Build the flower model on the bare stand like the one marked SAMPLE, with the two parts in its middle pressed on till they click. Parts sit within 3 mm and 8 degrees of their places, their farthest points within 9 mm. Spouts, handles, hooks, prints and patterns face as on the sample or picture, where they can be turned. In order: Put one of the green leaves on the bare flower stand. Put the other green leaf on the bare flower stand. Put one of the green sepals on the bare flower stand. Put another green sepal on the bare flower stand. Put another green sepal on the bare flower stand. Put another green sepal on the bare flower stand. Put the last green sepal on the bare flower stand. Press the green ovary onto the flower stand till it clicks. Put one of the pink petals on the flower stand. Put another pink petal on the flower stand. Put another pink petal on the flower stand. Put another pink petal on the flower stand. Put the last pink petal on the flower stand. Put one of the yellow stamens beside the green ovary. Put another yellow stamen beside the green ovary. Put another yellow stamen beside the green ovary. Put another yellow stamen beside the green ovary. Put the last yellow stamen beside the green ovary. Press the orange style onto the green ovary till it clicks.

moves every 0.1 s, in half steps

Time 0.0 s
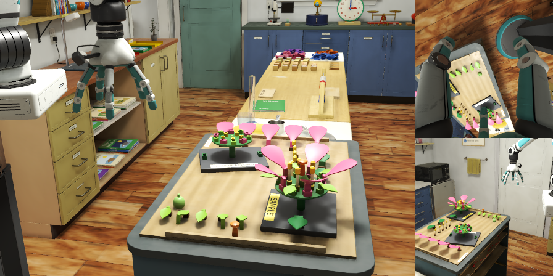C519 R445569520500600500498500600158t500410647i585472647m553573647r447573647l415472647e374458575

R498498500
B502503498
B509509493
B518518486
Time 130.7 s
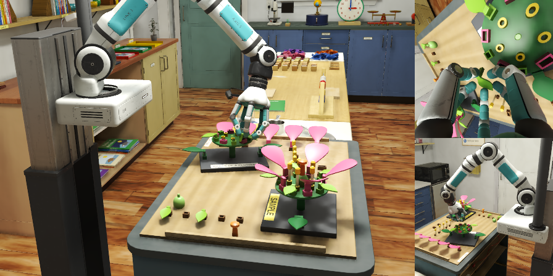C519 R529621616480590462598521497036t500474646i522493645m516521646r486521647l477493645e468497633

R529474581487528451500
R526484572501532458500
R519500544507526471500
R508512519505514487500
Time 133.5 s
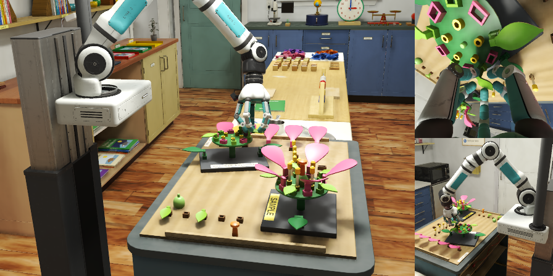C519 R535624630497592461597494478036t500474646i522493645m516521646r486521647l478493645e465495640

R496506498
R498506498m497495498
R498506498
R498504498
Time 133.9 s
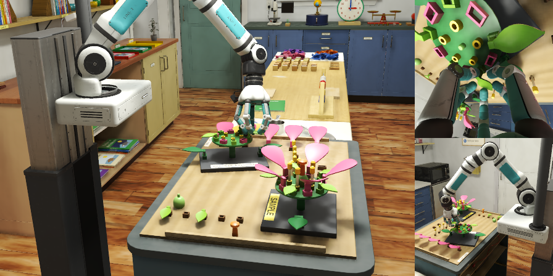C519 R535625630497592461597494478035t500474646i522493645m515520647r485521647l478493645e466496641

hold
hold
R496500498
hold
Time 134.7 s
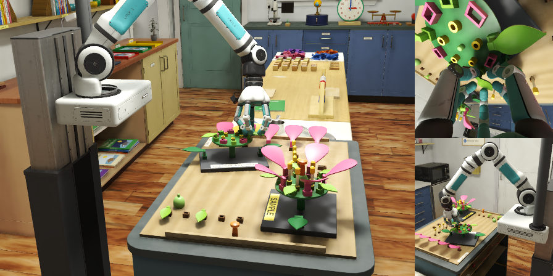C519 R535626630497592461597494478035t500474646i522493645m515520647r485521647l478493645e466496641

hold
Rt500502500m497497498r502499499
Rt500501500m499499500r501500500
Rt500499500m501500500r500501500
Ri501500500m501500500r499501500l499500500
Rt500499500i502499500m501501500r499501500l498499500
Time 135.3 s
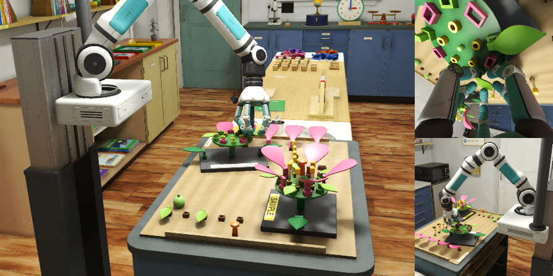C519 R535626630497592461597494478037t500473646i522493645m516521647r485521646l478493645e466496641

Rt500499500r499502500
Rt500497500i503499500m501502500r498503500l497499500
Rt500498500
Rm501502500l498499500
Ri503499501m501502500r499501500l497499501
Rt500499500l497499501
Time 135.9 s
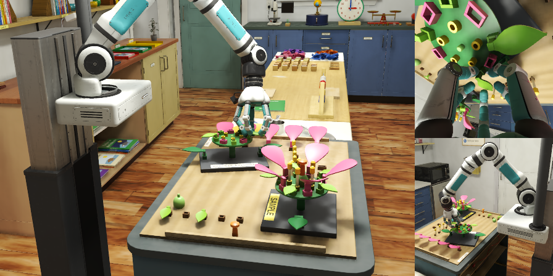C519 R535626630497592461597494478044t500471646i527491646m518524647r483524646l474491645e466496641

Ri503499501l497499501
R498496500
R498484504
R495470507
R480456498502504500500
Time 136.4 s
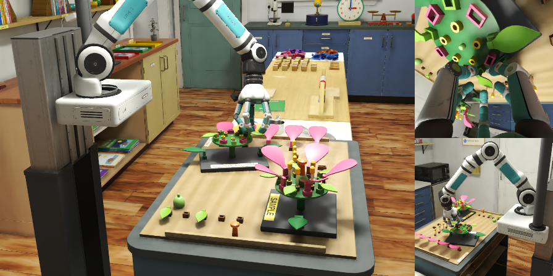C519 R535623631497592461597494478044t500470646i528491646m518524647r482524647l472491646e465495641

R462450480502510500500
R451466439506524499500
R449492401510540499500l499500501
R451512383514550499500
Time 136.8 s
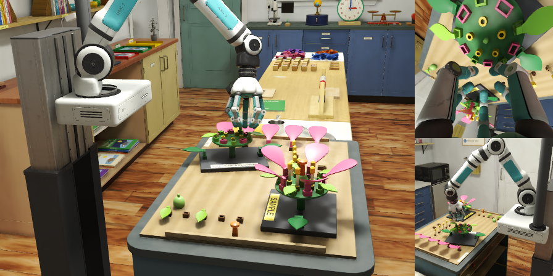C519 R526617619491594466592495461044t500470646i528491646m518524647r482524646l472491646e457489634

R453518380514552499500
R453520380512552497500
R453520380512550495500
R451520381511550493500
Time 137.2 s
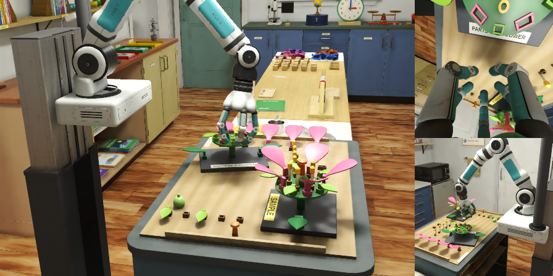C519 R516622594483597481570498428044t500470646i528491646m518524647r482524646l471491647e456488620

R451520379509550491500
R453520378509550491500
R453520380509552491500
R451520381507552489500
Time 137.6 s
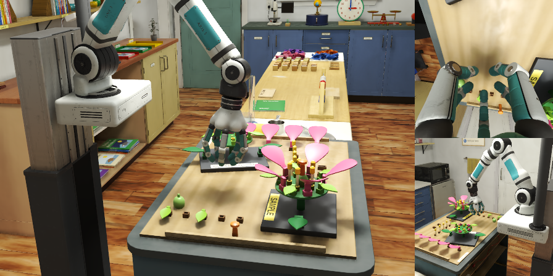C519 R506626568485599496538502407044t500470646i528491646m518524647r482524646l471491647e454491605

R451520381505550489500
R451520383505550487500
R453522384503550488500
R454530390503548488500
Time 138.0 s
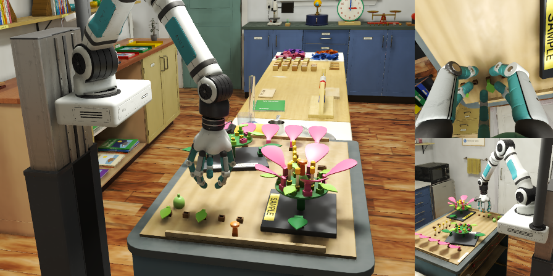C519 R497631543494600504500504400044t500470646i528491646m518524647r482524646l471491647e450495589

R460540404501544488500
R476550442499530492500
R490554481500516496500
R498546502
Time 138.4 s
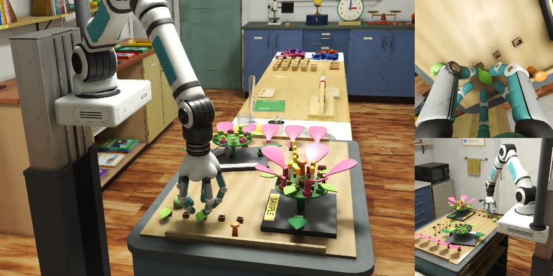C519 R492642529501600507477507403045t500470646i528491646m518524647r482524647l471491647e449503578

R499532506
R498514504
hold
hold
hold
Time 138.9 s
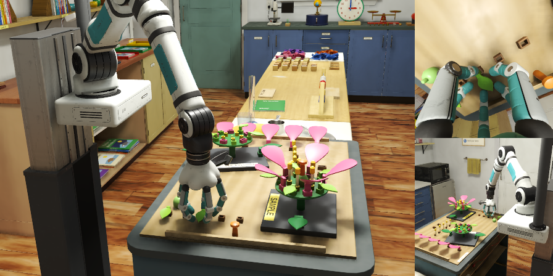C519 R492646529501600506477506403045t500470646i528491646m518524647r482524647l471491647e450505576

hold
hold
R501498506
hold
hold
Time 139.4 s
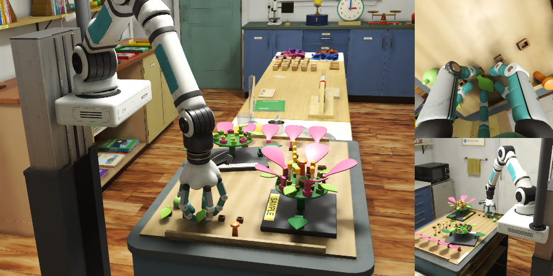C519 R492646530501600506477506403045t500470646i528491646m518524647r482524647l471491647e451505577

hold
Rt500503501i498501501m497497500r502497500l504501500
R498500502498502500500t500504501i496501501m496496500r503496500l505502500
Rt500504500m496496500l505502500
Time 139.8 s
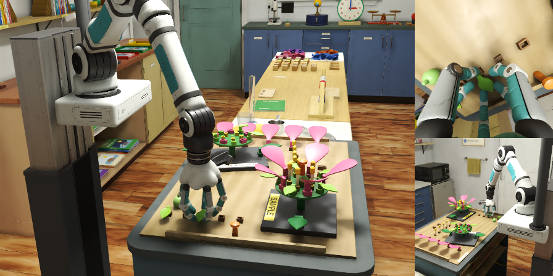C519 R492646530501600505476505403040t500472647i526492647m517522647r483523647l474492647e451505577

Rt500506500i495502500m499500500r500500499l506502500
Rt500502499i498501499m497497498r502498499l502500499
Rt500505498i494502497m494493496r505494497l505501497
R498496502t500506497i493502496m493490495r507491496l506502496
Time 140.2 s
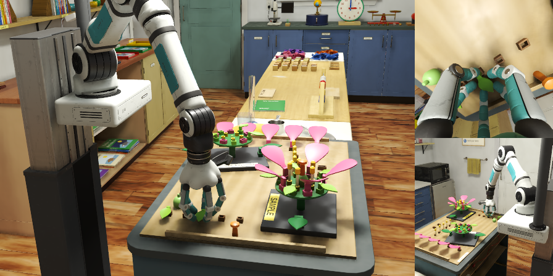C519 R492646530501600505476505403038t500474647i522493645m516522647r483522647l479493645e451505577

R498492500m494492496
R498486500r506493497l503501499
R498482502i499500500m493494497r506494497
R498478502
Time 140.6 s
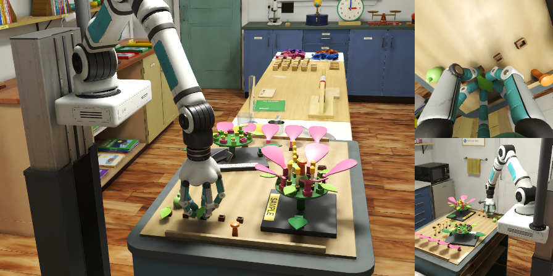C519 R492644530501600505476505403037t500474647i518494644m516521647r483521647l482494644e450503578

R500472504
R504458518500498500500
R510450537500494500500
R522452570500492500500
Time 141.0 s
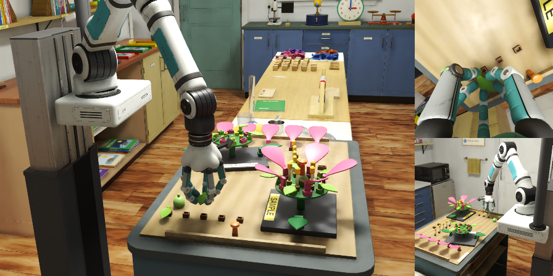C519 R494635535501600505479505402037t500474647i518494644m516521647r483521647l482494644e448498583

R531458597498492500500
R536464613498490500500
R537466617498488500500
R536468615500488500500r507495497
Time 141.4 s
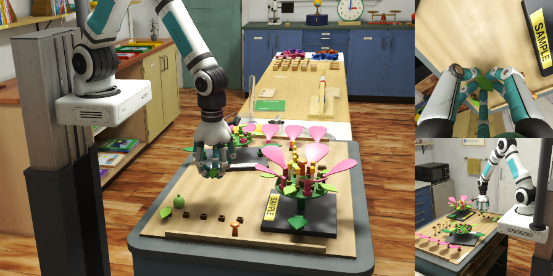C519 R501627559501600503486503401037t500474647i518494644m516521647r483521647l482494644e448490597

R536468615500490500500
R536468615500490500500
R536468613500490500500
R534468613500490500500
